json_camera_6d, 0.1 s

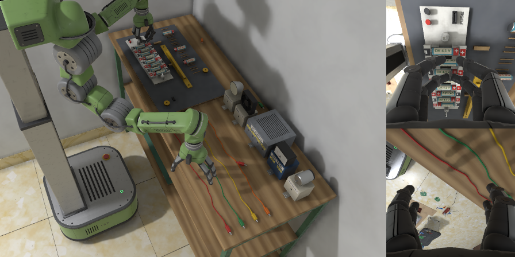R 1 157 1298, 0 69 72, 92 28 -26, 126, tips 18 -74 147, 18 74 147, -18 74 147, -18 -74 147. L -239 -442 1757, -4 62 78, 88 -35 32, 17, tips 18 17 146, 18 -16 147, -18 -8 143, -18 8 143. Base. Camera 1206, 6 -62 -78
{"right": {"position": [0.001, 0.157, 1.298], "rotation": [0.385, -0.664, 0.641, 0.923, 0.280, -0.264], "gripper": 0.126, "thumb": [0.018, -0.074, 0.147], "index": [0.018, 0.074, 0.147], "middle": [-0.018, 0.074, 0.147], "ring": [-0.018, -0.074, 0.147]}, "left": {"position": [-0.239, -0.442, 1.757], "rotation": [-0.475, -0.701, 0.532, 0.879, -0.351, 0.323], "gripper": 0.017, "thumb": [0.018, 0.017, 0.146], "index": [0.018, -0.016, 0.147], "middle": [-0.018, -0.008, 0.143], "ring": [-0.018, 0.008, 0.143]}, "base": [0.000, 0.000, 0.000]}

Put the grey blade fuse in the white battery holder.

{"right": {"position": [0.001, 0.157, 1.298], "rotation": [0.385, -0.664, 0.641, 0.923, 0.281, -0.263], "gripper": 0.126, "thumb": [0.018, -0.074, 0.147], "index": [0.018, 0.074, 0.147], "middle": [-0.018, 0.074, 0.147], "ring": [-0.018, -0.074, 0.147]}, "left": {"position": [-0.256, -0.471, 1.779], "rotation": [-0.476, -0.705, 0.526, 0.879, -0.351, 0.324], "gripper": 0.017, "thumb": [0.018, 0.017, 0.147], "index": [0.018, -0.016, 0.147], "middle": [-0.018, 0.011, 0.133], "ring": [-0.018, -0.011, 0.132]}, "base": [0.000, 0.000, 0.000]}
